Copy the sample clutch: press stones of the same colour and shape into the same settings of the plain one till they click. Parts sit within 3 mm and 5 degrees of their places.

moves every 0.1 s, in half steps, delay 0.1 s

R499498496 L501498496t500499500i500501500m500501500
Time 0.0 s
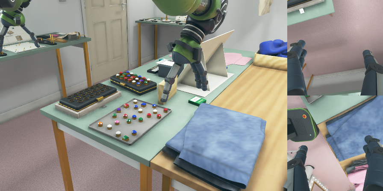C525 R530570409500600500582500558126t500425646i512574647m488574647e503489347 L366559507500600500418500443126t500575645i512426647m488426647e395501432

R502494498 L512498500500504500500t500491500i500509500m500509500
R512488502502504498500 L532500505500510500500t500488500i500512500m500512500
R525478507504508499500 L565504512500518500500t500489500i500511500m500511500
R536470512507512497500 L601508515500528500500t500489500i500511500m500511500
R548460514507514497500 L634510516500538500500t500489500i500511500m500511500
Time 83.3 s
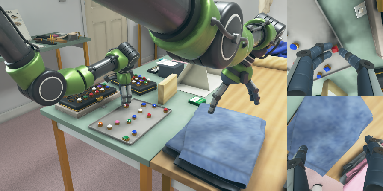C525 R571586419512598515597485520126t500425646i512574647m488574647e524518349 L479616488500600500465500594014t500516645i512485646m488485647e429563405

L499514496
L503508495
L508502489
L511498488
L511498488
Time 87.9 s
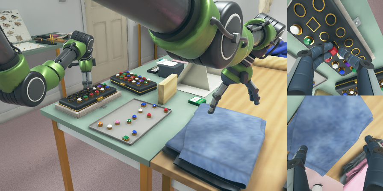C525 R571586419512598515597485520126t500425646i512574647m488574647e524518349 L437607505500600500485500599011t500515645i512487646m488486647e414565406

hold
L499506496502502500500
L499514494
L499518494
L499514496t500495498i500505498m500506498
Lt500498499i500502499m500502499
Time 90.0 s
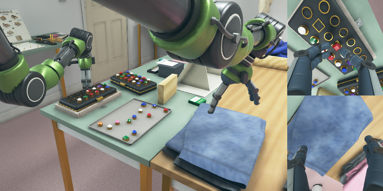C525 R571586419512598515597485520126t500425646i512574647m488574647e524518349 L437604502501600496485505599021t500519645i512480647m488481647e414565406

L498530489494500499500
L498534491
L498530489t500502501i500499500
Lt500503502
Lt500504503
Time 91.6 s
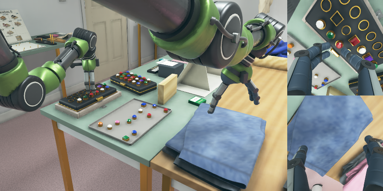C525 R571586419512598515597485521126t500425646i512574647m488574647e524518349 L444604491501600491491509599023t500521647i512481646m488481647e414567400

L590502392505526497500
L590502392505526497500
L590502392504528499500
L590502390504528499500
L590504390504526499500
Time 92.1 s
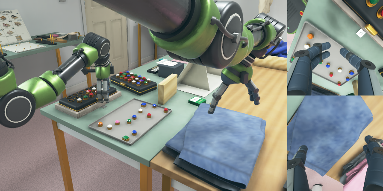C525 R571586419512598515597485521126t500425646i512574647m488574647e524517349 L463604469500600495509505599021t500519646i512481646m488481647e412569386

L590504390504526499500
L590510392504526499500
L590516394504526499500
L580530402502526498500
L566542418502524498500
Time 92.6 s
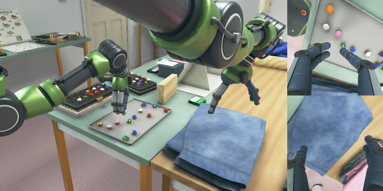C525 R571586419512598515597485520126t500425646i512574647m488574647e524517349 L484606445500600499530501595021t500519646i512481646m488481647e410570380

L547548440502520498500
L528544465502516498500
L512532482
L503516495500506500500
L500506498
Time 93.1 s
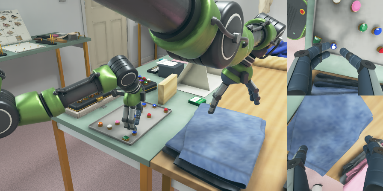C525 R571586419512598515597485520126t500425646i512574647m488574647e524517349 L492615435500600500541500591021t500519646i512481646m488481647e409570378

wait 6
L498500500
hold
hold
hold
L498512498
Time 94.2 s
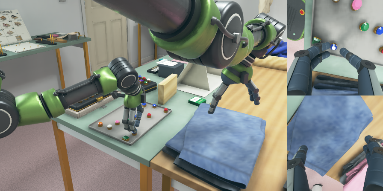C525 R571586419512598515597485520126t500425646i512574647m488574647e524517349 L492615436500600500542500591021t500519646i512481646m488481647e409570378

L496526497t500495500i500504500m500504500
L496530497t500494500i500505500m500505500
L496524497t500494500i500505500m500505500
L498512498t500494500i500505500m500505500
L498506498t500494500i500505500m500505500
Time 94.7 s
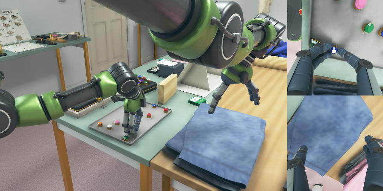C525 R571586419512598515597485520126t500425646i512574647m488574647e524517349 L492620435499600500542500591011t500514646i512486647m488486647e409570378

Lt500500499i500505500m500500499
L498500498t500496498i500502499m500503499
L498484498t500491495i500505497m500507497
L496462501t500486494i500508496m500511496
L483436515500494498500t500486494i500509496
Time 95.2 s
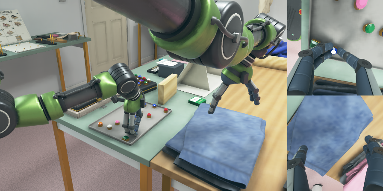C525 R571586419512598515597485521126t500425646i512574647m488574647e524517349 L492618435499600500542500591007t500511645i512488646m488486647e409570378

L467422532500488498500t500488495m500511496
L441428557500478500500i500509496
L422444578500470500500
L407464593500466500500
L401478600502464500500
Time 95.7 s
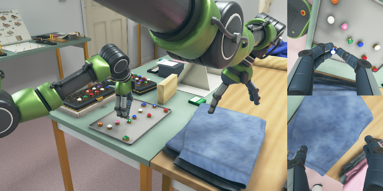C525 R571586419512598515597485520126t500425646i512574647m488574647e524517349 L482606445501600500530500595006t500511645i512488646m488486647e408570379

L399488601502466502500
L399492601502466502500
L399496601502464502500
L399498603502464500500
L399498601502464500500
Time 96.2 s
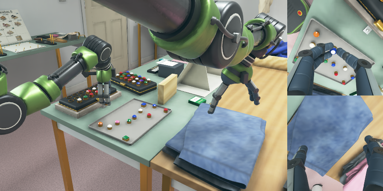C525 R571586419512598515597485520126t500425646i512574647m488574647e524517349 L461604467500600500505500600006t500511645i512488646m488486647e409570382

L399498603502466500500
L399498601500466500500
L401498600502466500500
L410500589502466502500
L423504576502470502500
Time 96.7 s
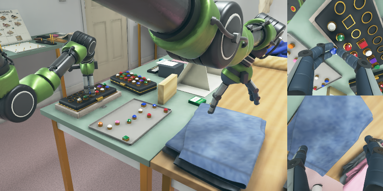C525 R571586419512598515597485520126t500425646i512574647m488574647e524518349 L441604488501600500480500598006t500511645i512488646m488486647e412569392

L446510554502476502500
L466514534502482500500
L483510515t500489496m500512495
hold
L498500498
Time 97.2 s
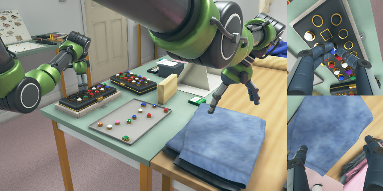C525 R571586419512598515597485521126t500425646i512574647m488574647e524518349 L431606498500600500466500594006t500511645i512488646m488487646e412567400

hold
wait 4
L501498496
hold
hold
hold
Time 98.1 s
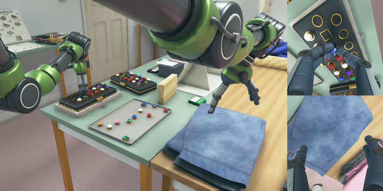C525 R571586419512598515597485521126t500425646i512574647m488574647e524518349 L432607498500600501466499594006t500511645i512488646m488487646e412567400

L497506495
L497514495
L497516495
L498512498t500492497i500507498m500509497
Lt500497499i500502499m500503499
Lt500501500i500499500m500499500
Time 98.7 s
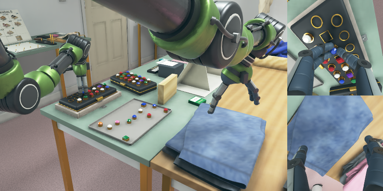C525 R571586419512598515597485520126t500425646i512574647m488574647e524518349 L431609498500600501466499594007t500511645i512488646m488487646e412567399

Lt500502500i500498500m500498500
L498498498t500503500i500496500m500496500
L501476496t500504499i500495500m500495500
L501456494498500500500t500506500i500494501m500494501
L506454479489500496500i500496500m500497500
